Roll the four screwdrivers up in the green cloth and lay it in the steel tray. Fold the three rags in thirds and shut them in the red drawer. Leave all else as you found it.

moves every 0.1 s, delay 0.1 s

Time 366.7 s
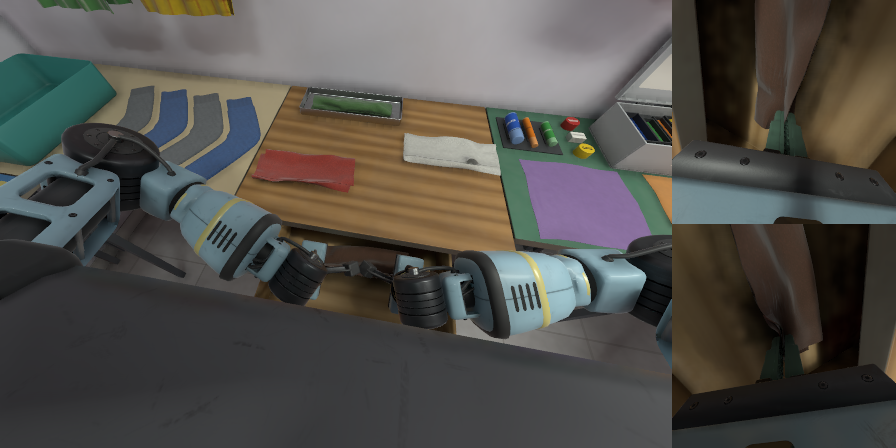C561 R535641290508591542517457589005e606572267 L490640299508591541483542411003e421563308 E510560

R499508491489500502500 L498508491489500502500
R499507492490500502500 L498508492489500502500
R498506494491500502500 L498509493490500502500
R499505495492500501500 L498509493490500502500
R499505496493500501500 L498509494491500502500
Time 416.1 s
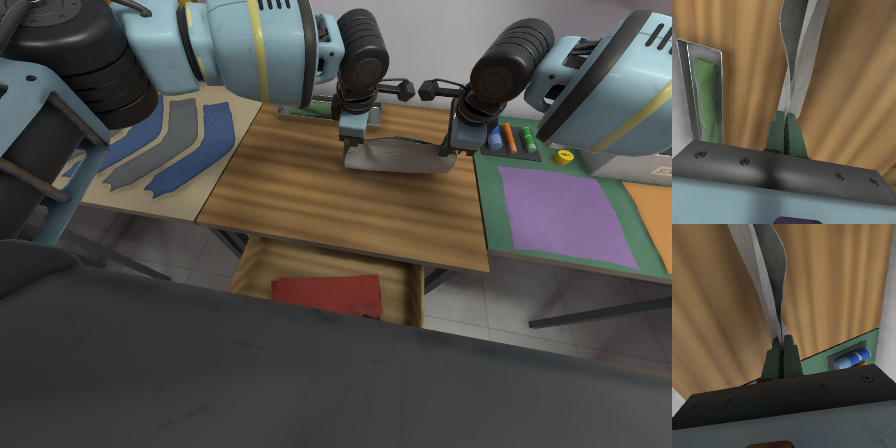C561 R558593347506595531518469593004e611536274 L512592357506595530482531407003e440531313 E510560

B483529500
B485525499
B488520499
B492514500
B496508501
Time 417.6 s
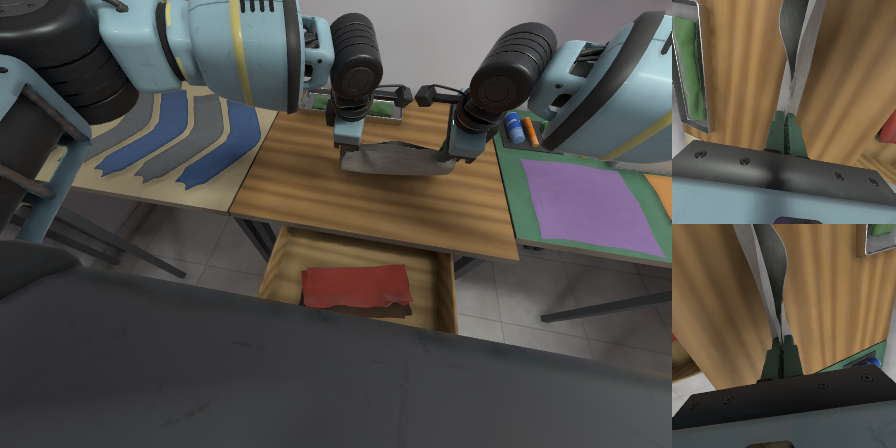C561 R555591340507594532517467593004e610535271 L509590349506594533482533407003e433529312 E510560

R487494470503500499500e503498497 L487495470503500500500e481490497
R487495471503500499500e505494495 L488496470503500500500e485490496
R488497470503500500500e505492495 L488497470502500500500e485493497
R488499470502500500500e503496497 L488498470503500500500e486494497
R487500469502500499500e502500499 L488499469503500499500e488496497
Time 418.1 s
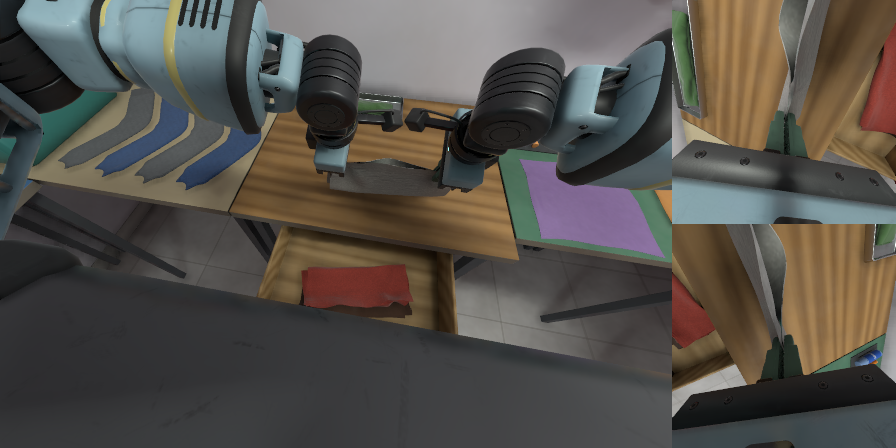C561 R548589323507592538517461591004e614533268 L502588333507592538483538409003e423525311 E510560

R487500468503500499500e501500500 L487500467503500499500e488496497
R487501466503500499500e499499501 L487500466503500500500e493494497
R487502465503500499500e497499503 L488501465503500500500
R487503467503500499500e493499506 L489502467503500500500
R488503471503500499500 L489503470503500499500
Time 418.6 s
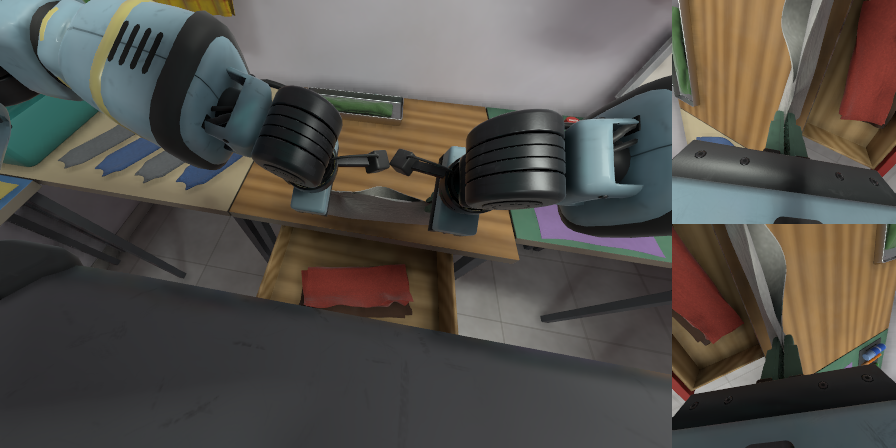C561 R541589304509589544517455588004e613532269 L494588313508589544483545412003e417522309 E510560

R491503476503500499500 L491503476503500499500
R493504482504500500500 L493503481504500499500
R495510487505500499500 L496509487505500500500
R497515492505500499500 L498515492506500500500
R498522495506500498500 L498522494507500499500
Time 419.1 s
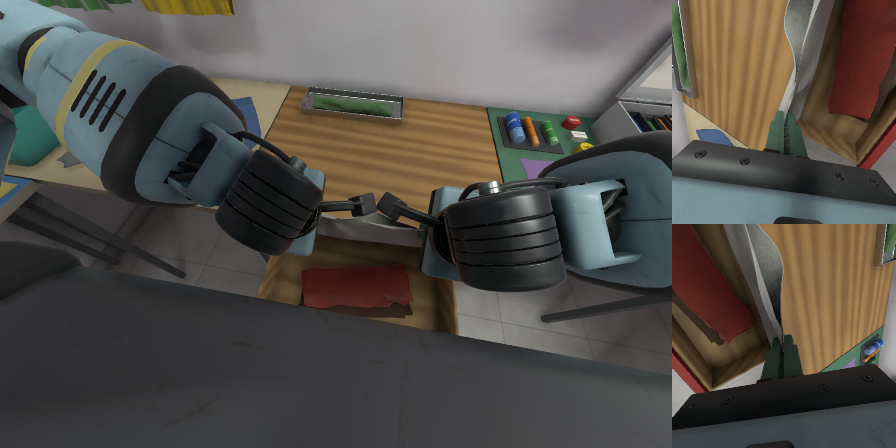C561 R537592295510586550516449584004e610533272 L491591304509586550484551416003e418523309 E510560

R499528496507500498500 L498528495507500498500
R499530496507500498500 L498530496507500498500
R500529498507500498500 L499529498507500499500e514521505
R500526501507499499500 L500526501507500499500e515518503
R501523504507499499500 L501524504507500499500
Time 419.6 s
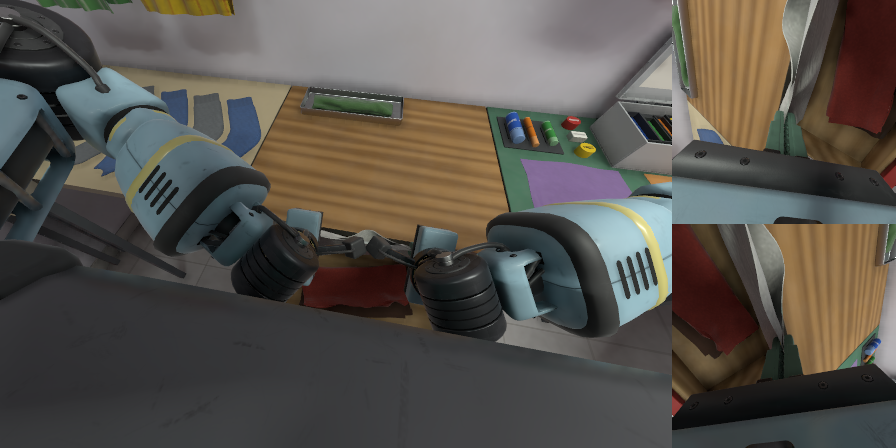C561 R536607293512579560514438577004e605545275 L490606303512579561485562423003e425534312 E510560

R502522507507500499500 L501524507507500499500
R502520509507500498500e494513502 L501522509507500499500
R502518508505500499500e496509501 L501519508505500499500
R502516506503500499500 L501517505503500499500
R501513503 L501513502
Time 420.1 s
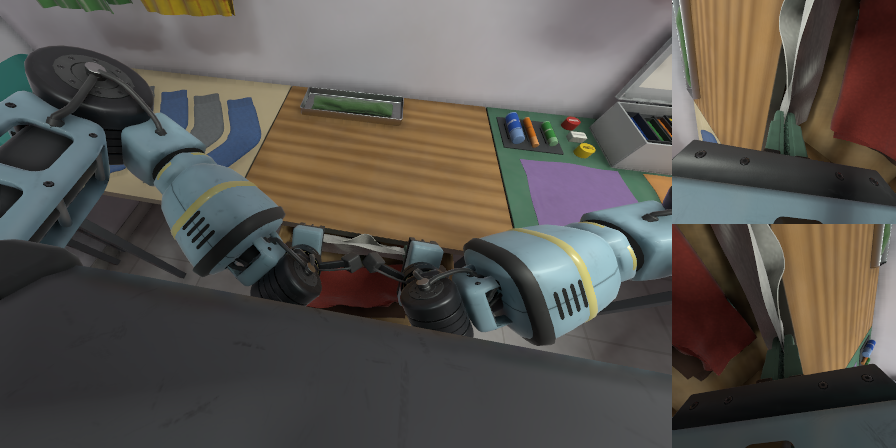C561 R537618297513571569513430570004e602553276 L491618307513571569487570430003e430544313 E510560

R500510501500500500500 L500510501
R500508500499500501500 L500508500499500501500
R500507500498500501500 L500508499498500501500
R500507499497500500500 L500507499497500500500
R500507499496500500500 L499507499497500500500
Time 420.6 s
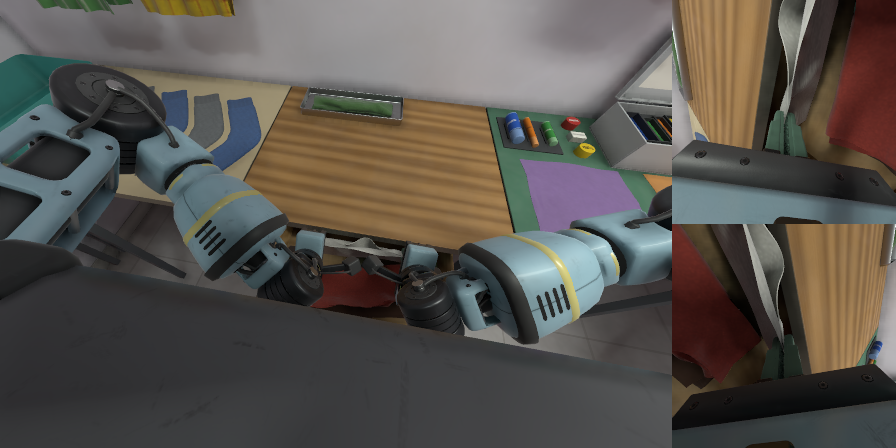C561 R537623297513573567513432572004e602556275 L491624307513573567487568428003e431548312 E510560

R499508497495500501500 L499507497496500501500
R499509495495500502500 L499508494494500501500
R499510493494500502500 L499508492493500501500
R499510491492500501500 L498509489492500501500e499499500
R498509490491500501500 L498509488491500502500e499499500
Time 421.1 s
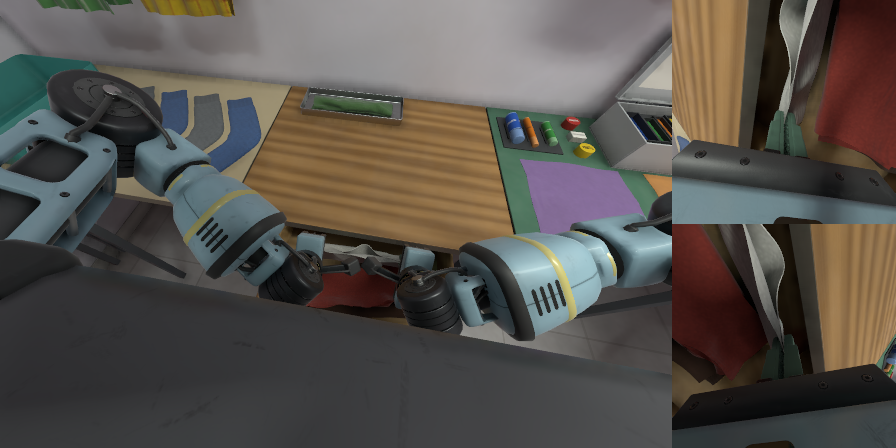C561 R537628295511579560515439578004e603557274 L490627304511579560486561422003e429549312 E510560

R498509489491500502500 L498508488491500502500e497501500
R498509489491500502500e501500499 L498507488491500502500e496502500
R498508489492500502500e501499500 L497507488492500501500e497501499
R498507490492500502500 L497506488492500501500e497501499
R498508489492500501500 L498506487492500502500
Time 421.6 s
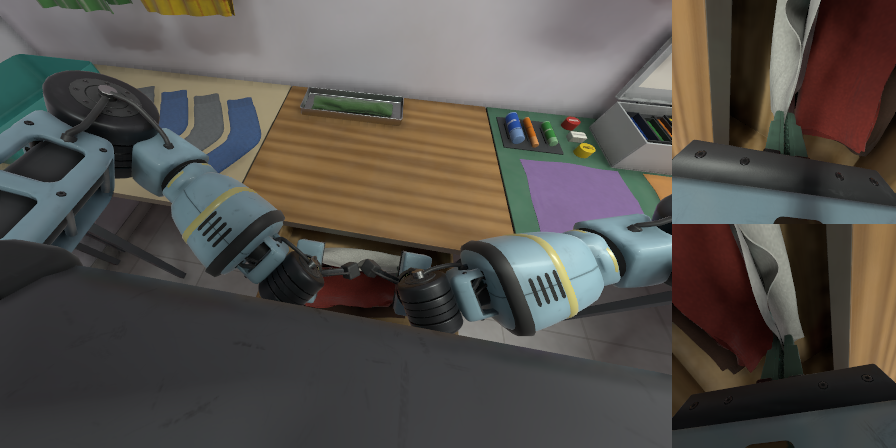C561 R536633288508589545516454587004e604558274 L489632297509589546484547413003e428550312 E510560

R498507490492500501500 L498505488492500502500
R498506491493500501500 L498505489492500501500
R499505492494501502500 L498505490493500501500
R499505493494500501500 L498504492494500501500
R499504494494500501500 L499503492495500501500
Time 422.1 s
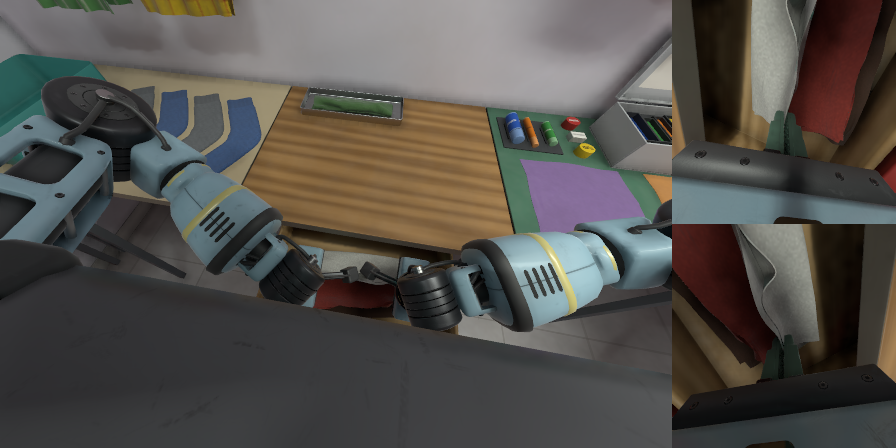C561 R535636284507593535518464592004e605559273 L488634291507594535483535408003e427551312 E510560

R498504494495500501500 L499503493495500501500
R499504494496500501500 L499503493495500501500
R499503495496500501500 L499503495496500501500
R500502497 L499502497
hold
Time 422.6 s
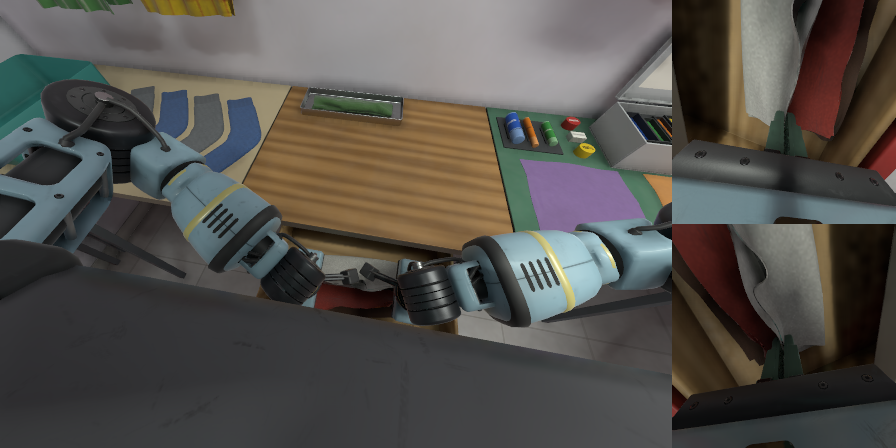C561 R534637281505596527518473594004e605559272 L487636288505596527482528406003e426551312 E510560

hold
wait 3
R500501498 L500501499
R499502496
R499502494 L500502498
R499501494500500500510 L499501497500500500511
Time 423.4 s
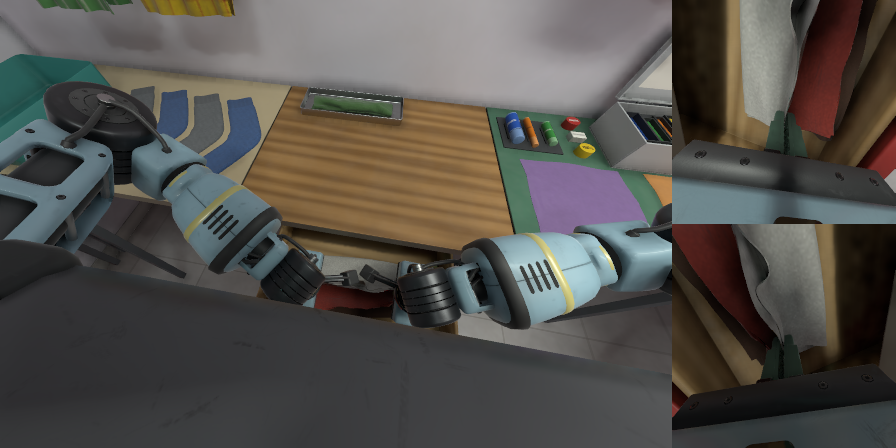C561 R534638280505596527518473594004e605560272 L487636288505596527482528406003e426552311 E510560

R499501494498500500500 L499501495498500500500
R499500494496500500514 L499500495496500500511
R498500495495500501500 L499500495495500501500
R498500495495500501505 L499500495494500501505
R499500495494500501500 L500500494494500501500e499495501
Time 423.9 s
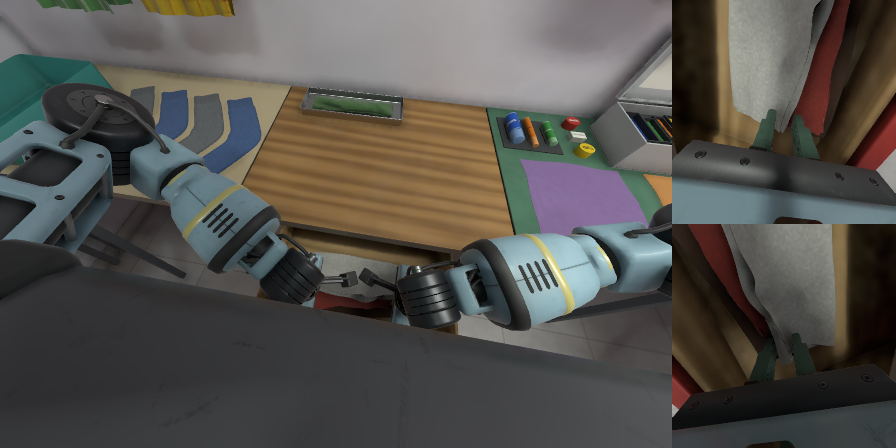C561 R533638276504598521518479596028e605561272 L487637285504598520482521404028e425552311 E510560

R499499494494500502503 L499500494494500501503
R499500494494500502500 L499500494494500501500
R499500494494500501500 L499500494495500501500
R499500494495500501500e500497501 L499500494495500501500
R499500494494500501500 L499500493494500501500
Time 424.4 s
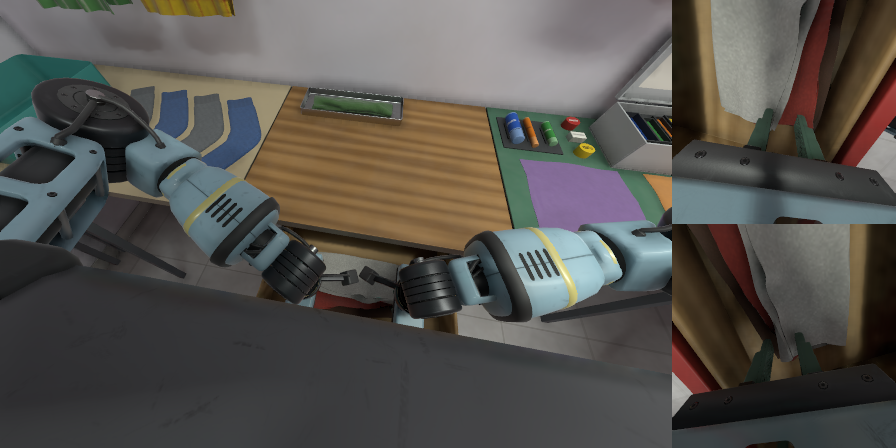C561 R533638273502599510518490598031e606560272 L486636282502599510481511402031e424551311 E510560

R499499492492500501500 L498498493492500501500
R498495493492500501500 L498495493492500502500
R498488497495500501500 L499489497495500501500
R500482501 L500483501
R501479505 L501479506
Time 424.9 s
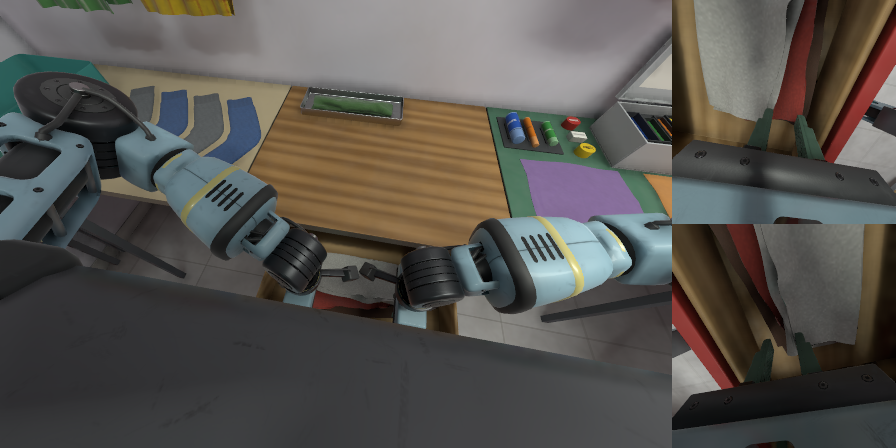C561 R532635271500600500518500598031e607558272 L485633279500600500481500402031e423549311 E510560

R501480508 L502480508
R501488507 L501488507
hold
L500500500
R500500500 Le503498500
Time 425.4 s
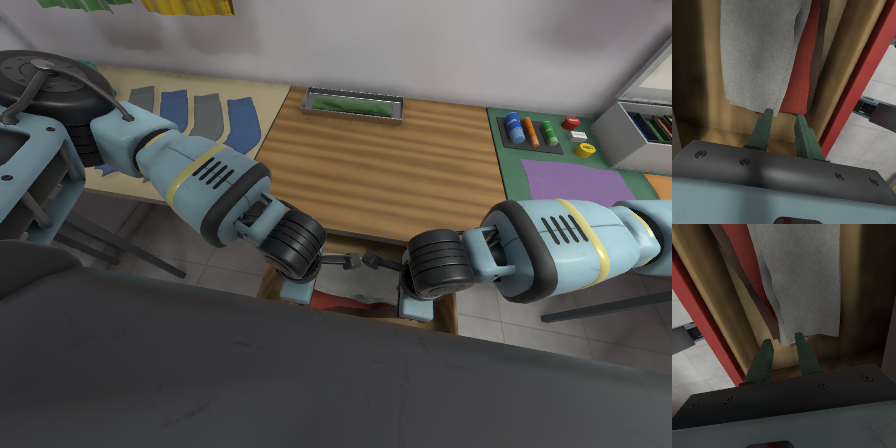C561 R533628273501600500518500598031e608553272 L486626282500600500481500402031e421544311 E510560

hold
hold
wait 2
L501500501
hold
hold
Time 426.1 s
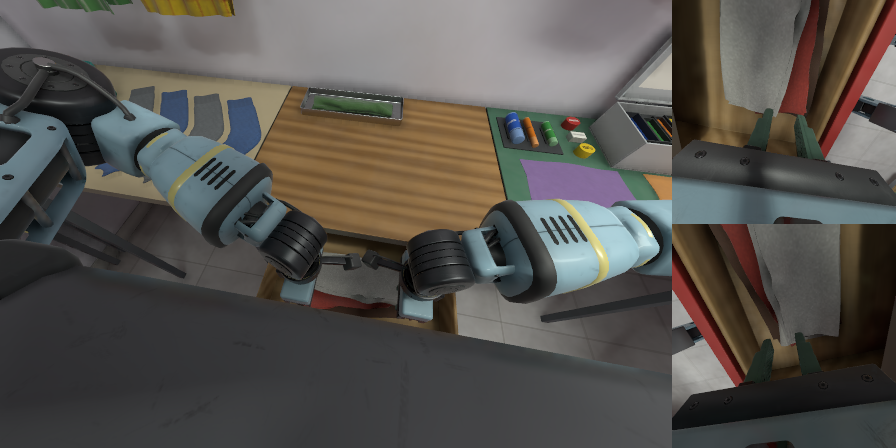C561 R533628274501600500518500598031e608553272 L486627282500600501481501402031e421543312 E510560

L500501500
hold
hold
R506488500501500500500 L502492497
R512476500503500500500e513481493 L504485494501500500497
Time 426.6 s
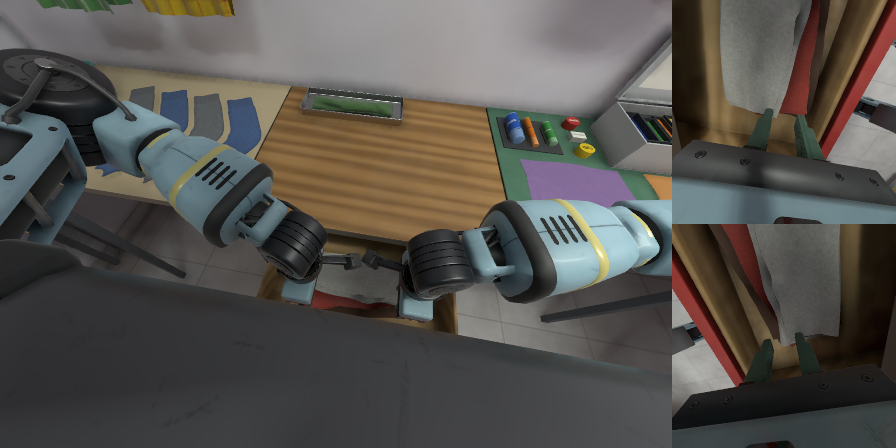C561 R533628273501600500518500598031e608553272 L486627282500600500481500402031e421543312 E510560

R517472501504500500500e518477489 L506485491
R520474501503500500506 L508490488501500500500
R524476502503500499500 L512495484
R528477504504500499512 L515498479501500500497
R533478506504500499500 L518499474e535503502
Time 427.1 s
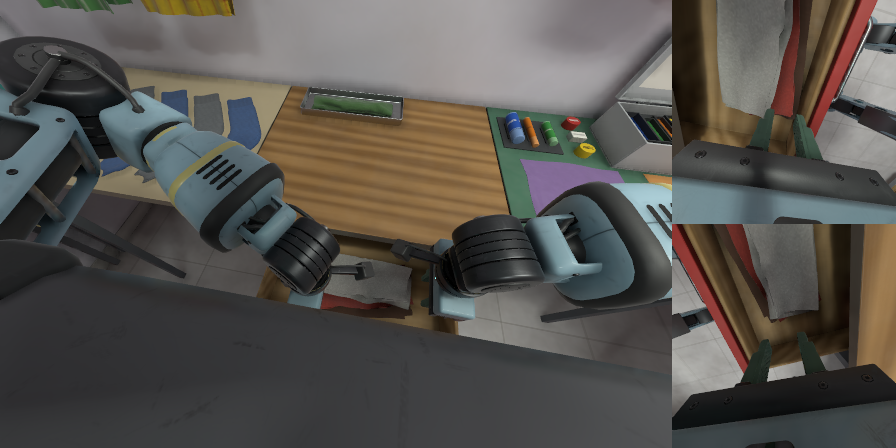C561 R544614274502600507518493598044e618543265 L491621275500600502481502402025e427541312 E510560

R537480506504500499511 L521499471e539506500
R537482506503500500500 L520500471501500500500e540507498
R536485507503500500510 L518500473e537509496
R533487507503500499500 L514501476501500499500e531508495
R531489507503500499510 L511502479
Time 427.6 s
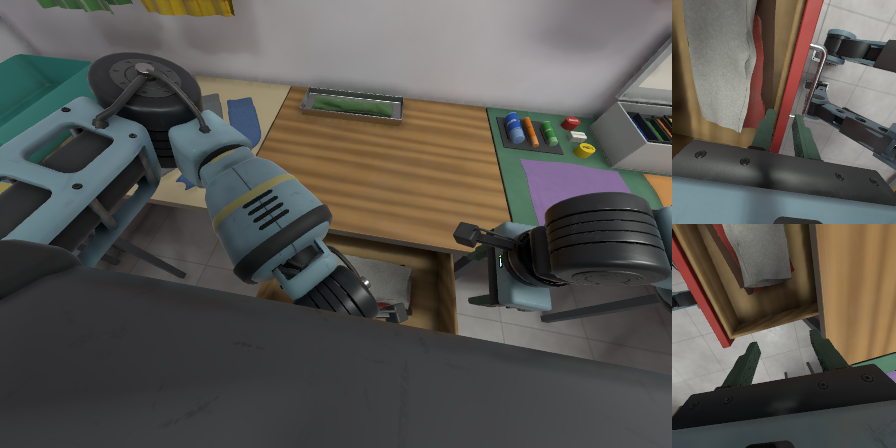C561 R565603278502599514518486597070e634536241 L501621259501600504481504402025e450545311 E510560

R530491507503500499500 L509505481
R529492507503500499510 L509507483501500500500
R526494507503501499500 L507508485502500500500
R522495506503501499510 L505509488503500499500
R517495505503500499500 L503512492503500499500
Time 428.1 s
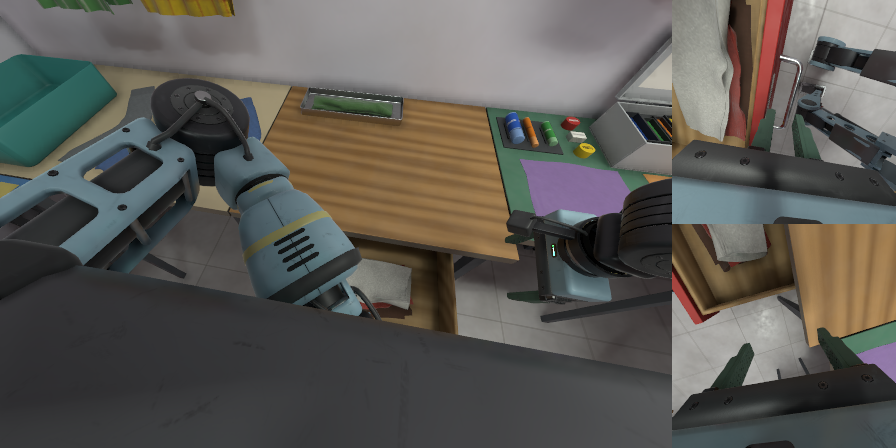C561 R578600282504598519518481596097e639536228 L505624251501600506481506402025e460550308 E510560

R513496505503500499510 L501514495504500499500
R510497505503500500500 L501517497505500499500
R507498504502500500500 L500518498506500499500
R504499502 L500512499
hold
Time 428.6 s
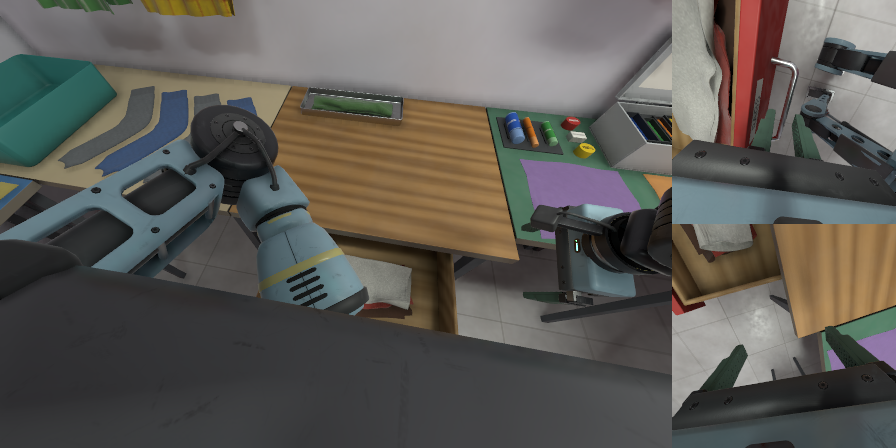C561 R584598284504597523518476595110e641537221 L506632249503599515482515403025e467556305 E510560

hold
hold
L500507500502500500497
L499514500504500499500
L499515500504501499500
L500513500503501499500e501514496
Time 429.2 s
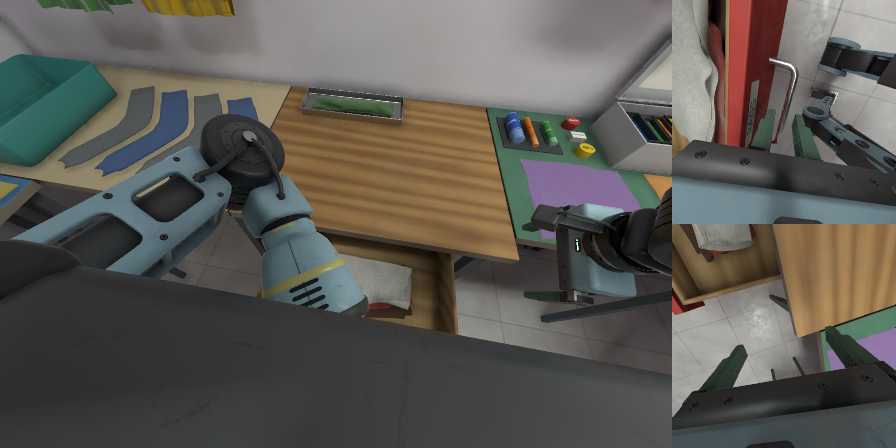C561 R584598284505597523518476595110e641537221 L505636249503598518482518403025e469558303 E510560

L500512500503500499500e497517497
L500511501e496515497
L500509502502500500500e499510497
R500500500 L500507503502500500500
hold
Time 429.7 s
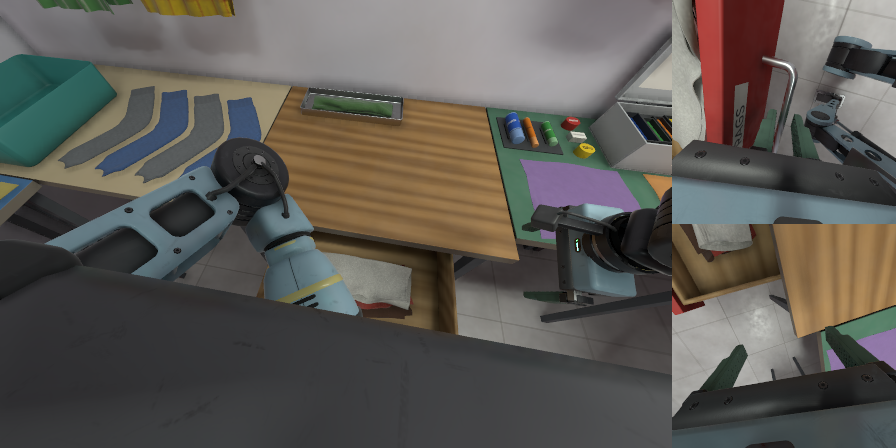C561 R584598284505597523518476595110e641537221 L505642249504597522482523404022e469565301 E510560

hold
L500500500500500500497
hold
hold
hold
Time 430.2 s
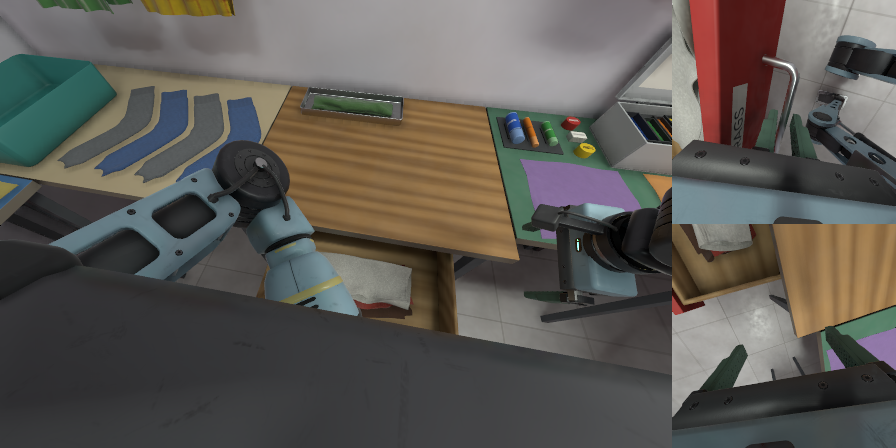C561 R584598284505597523518476595110e641537221 L505643250505597524482524405019e469566301 E510560

hold
L500500500500500500481
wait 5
L500501502501500500500
L501501507502500500500
L502501512504500500500
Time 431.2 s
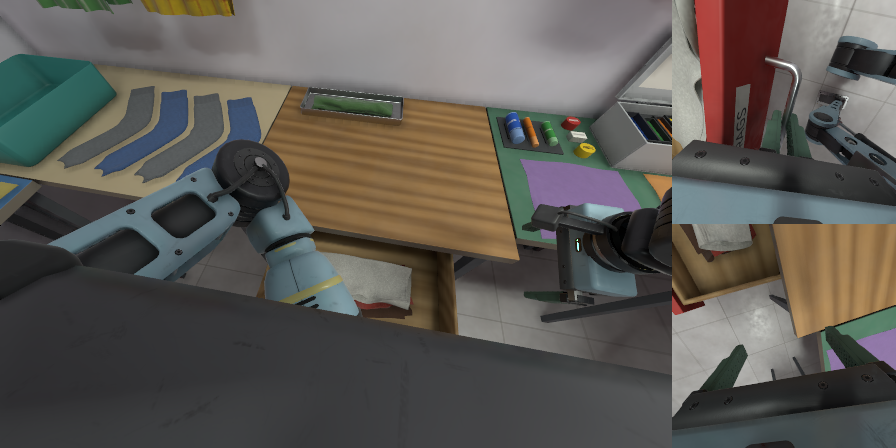C561 R584598284505597523518476595110e641537221 L506643250505597524482525405009e469565301 E510560

L503501518506500499500
L504501522507500499500
L504500523508501499500
L504500524509501498500e495500502
L505500525509500498500e491506502
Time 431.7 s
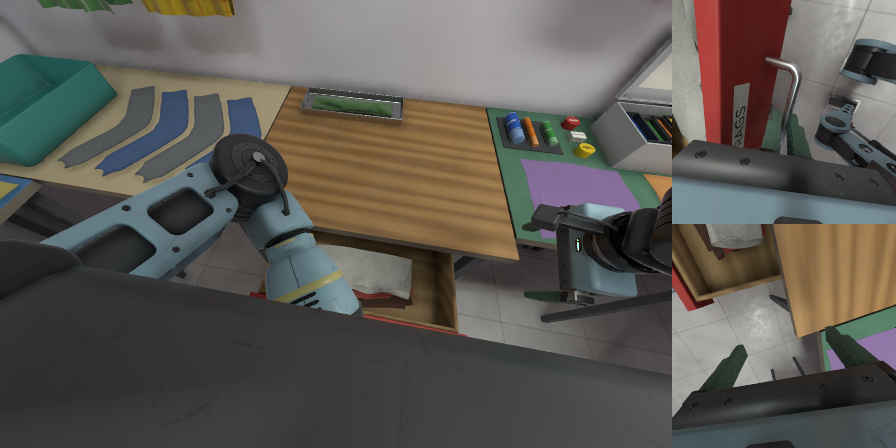C561 R584598284505597524518476595110e641537221 L507642257506595532482532407010e468564302 E510560

L505500527509500499500e493503502
L505500528510500499500e497497502
L505500528509500498500e499493502
L504500528508500498500
L505500530508500499500
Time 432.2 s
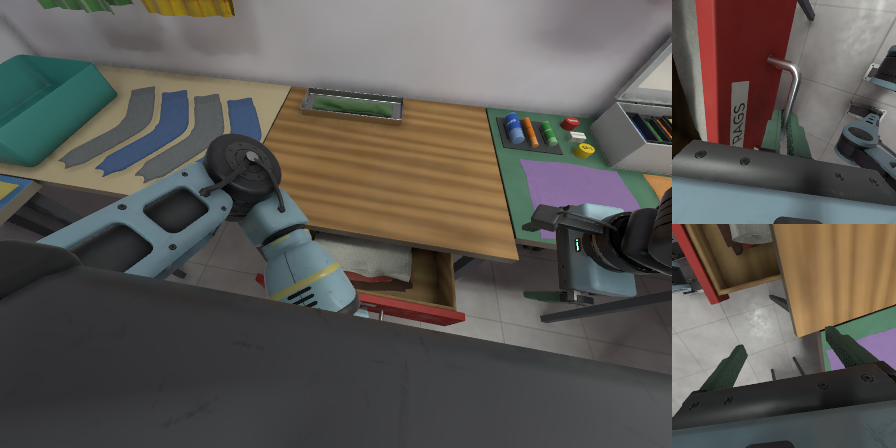C561 R584598284505597524518476595110e641537221 L509642268509590543484544412010e466564303 E510560

L505500531508500499500
L505500530508500499500
L504500530507500499500
L504500529507500499500
L504500528507500499500e499491503
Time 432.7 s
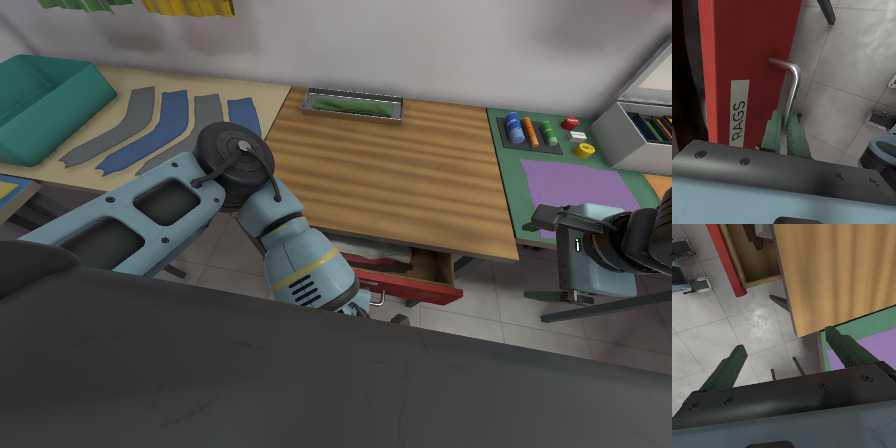C561 R584598284505597524518476595110e641537221 L512642280510585552485553417010e464561305 E510560

L503500527507500500500
L503500526506500500500
L503500525506500499500
L503500525506500499500
L503500524506500500500
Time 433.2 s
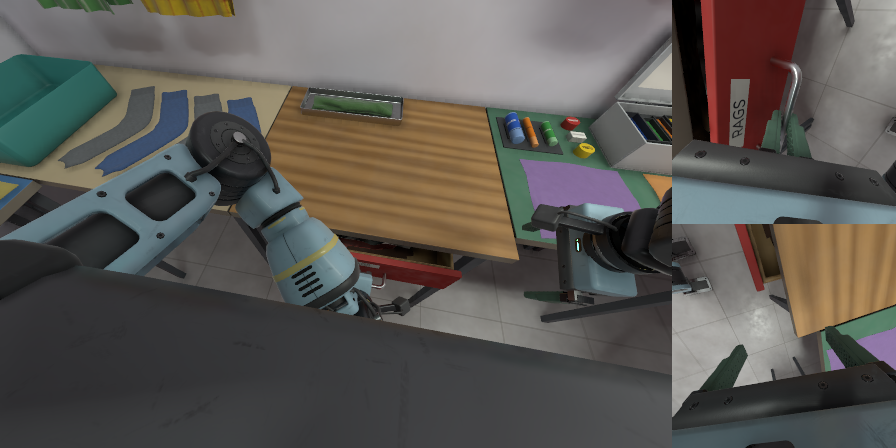C561 R584598284505597524518476595110e641537221 L514642291512580559486560422010e463558306 E510560

L502500523505500500500
L502500522505500500500
L502500521505500500500
L501500516e500495501
Le501495501
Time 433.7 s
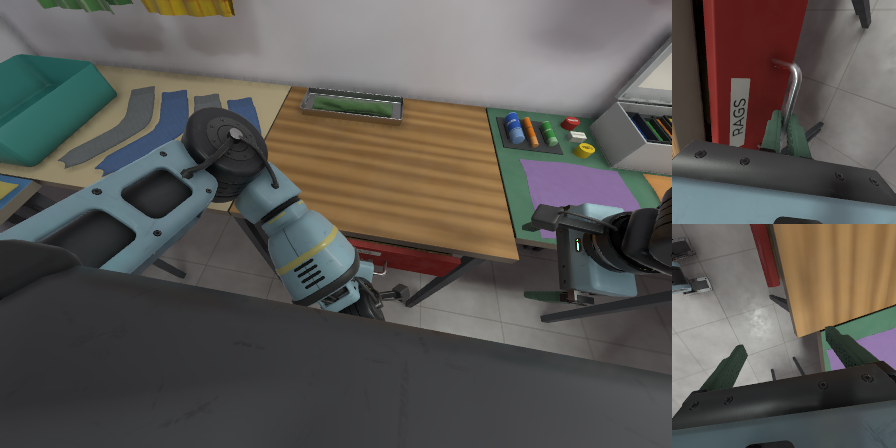C561 R584598284505597524518476595110e641537221 L515642298512577563486564425010e462557307 E510560

hold
hold
L500500510502500500500
L500500513
L501500516503500500500
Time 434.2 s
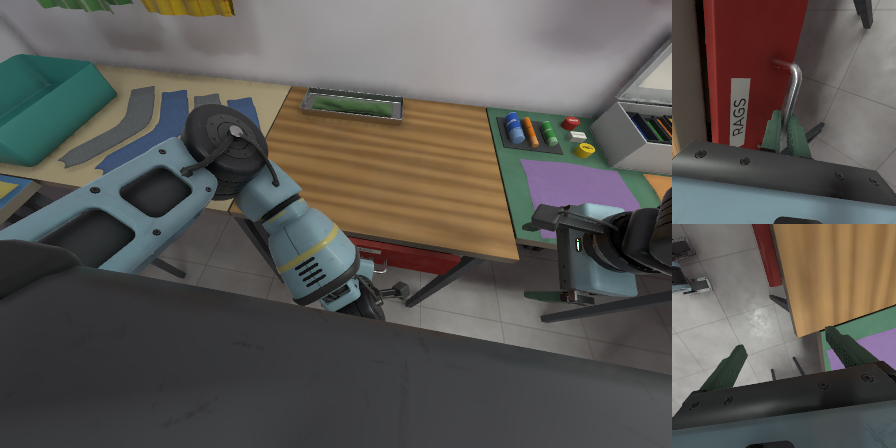C561 R584598284505597524518476595110e641537221 L515642299512576563486564425009e462556307 E510560

L501500517
L501500518
L501500518e492502502
L501500516e490506502
L500500514503500500500e491506501
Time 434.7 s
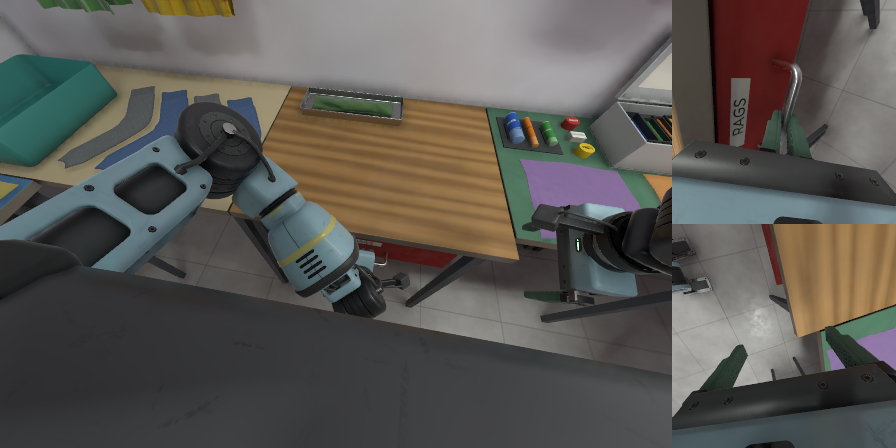C561 R584598284505597524518476595110e641537221 L516642304512576564486565425009e460556307 E510560

L500500512e494503501
L499500510
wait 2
L500500511
L500500513
L500500514
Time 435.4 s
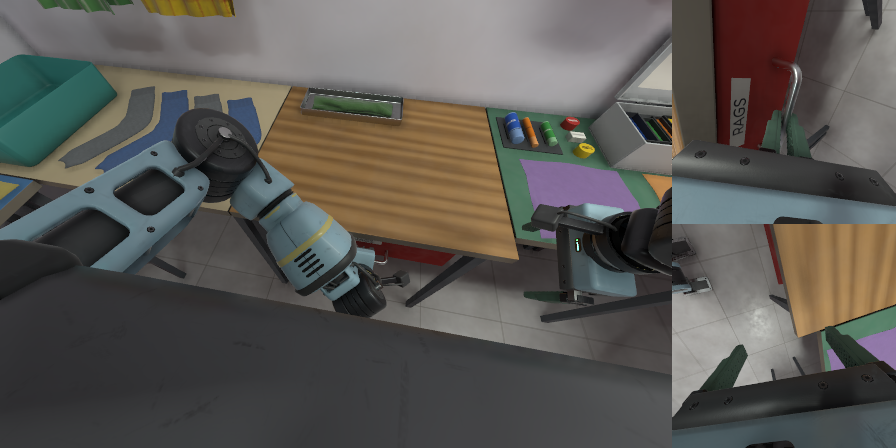C561 R584598284505597524518476595110e641537221 L517642305513575565486566426009e458558308 E510560

L500500515
hold
L500500516
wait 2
L499500511
L499500507
L498500504
L498500502502500500510
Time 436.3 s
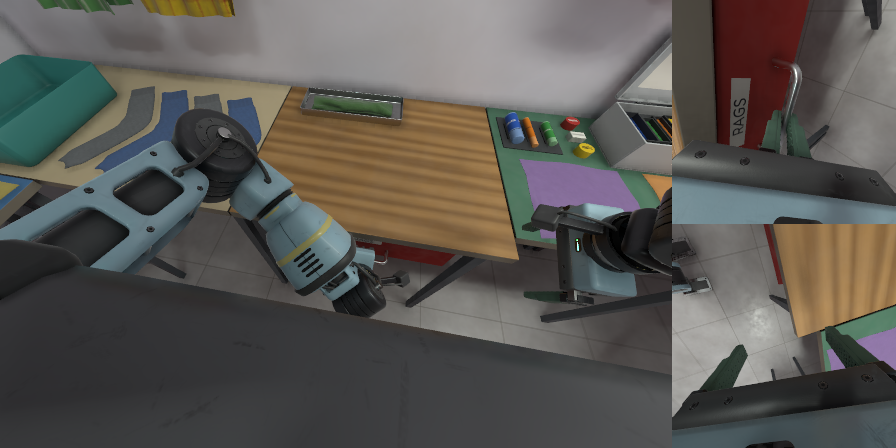C561 R584598284505597524518476595110e641537221 L517642305513575565486566426009e458559307 E510560

L498500502501500500503
L499500501501500500513
hold
hold
hold
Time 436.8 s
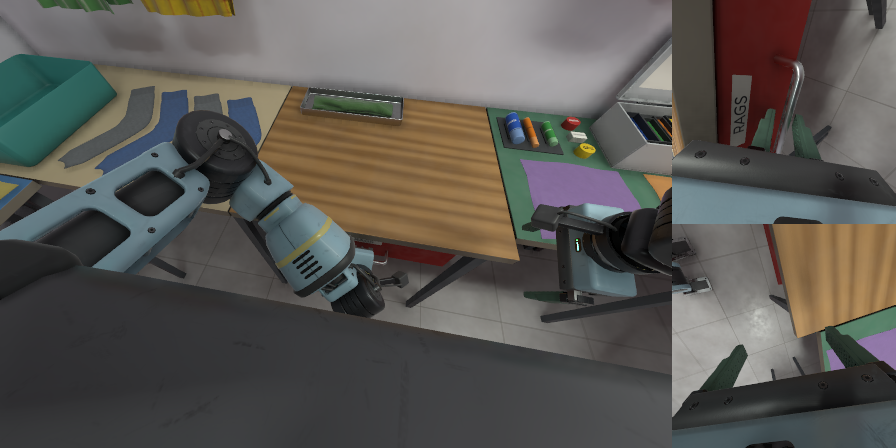C561 R584598284505597523518476595110e641537221 L516642305513574566487567427028e458559307 E510560

L500500499
L499497496
L499493493500501500504
L498488490
L498486488500500500504
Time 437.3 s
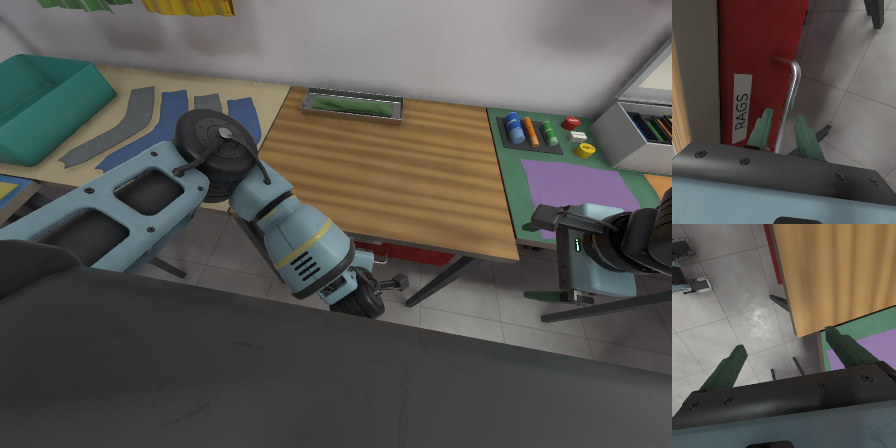C561 R584598284505597523518476595110e641537221 L516640303513574566486567427032e458558307 E510560

L499484486e505492500
L500483485500500501504e507491500
L500481484e507492500
L501482485e507494499
L501488490
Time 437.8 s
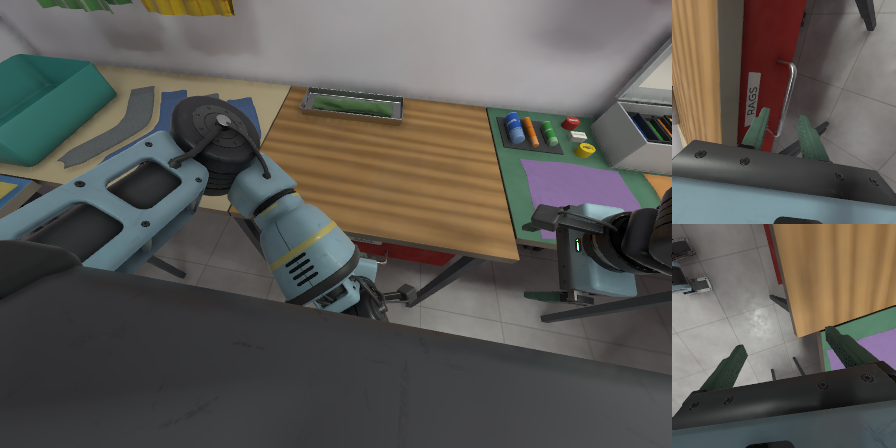C561 R584598284505597523518476595110e641537221 L515630295513574566485567427040e460554307 E510560

hold
hold
hold
L497492495496500500507
L494483491493500501513
L492480492492499501500
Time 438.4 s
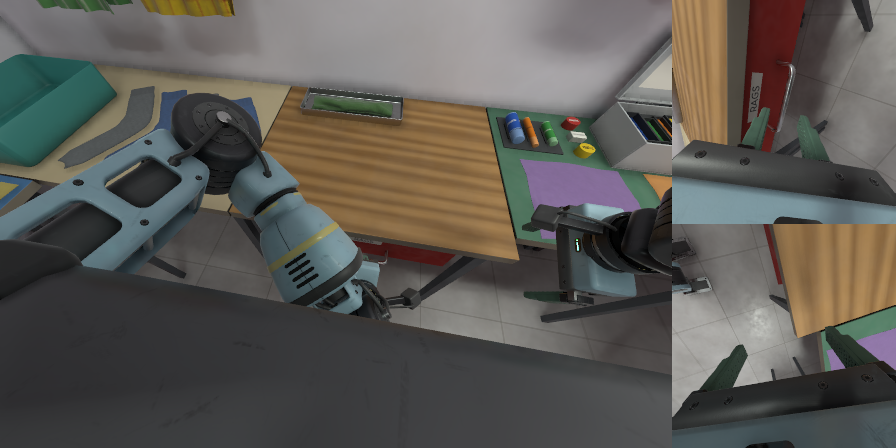C561 R584598284505597523518476595110e641537221 L515628293512576564485566426044e461553308 E510560

L490481494492499501507
L488481496493500501500
L486481498493500502508
L484482502492500502500e476481505
L481481505492500502508
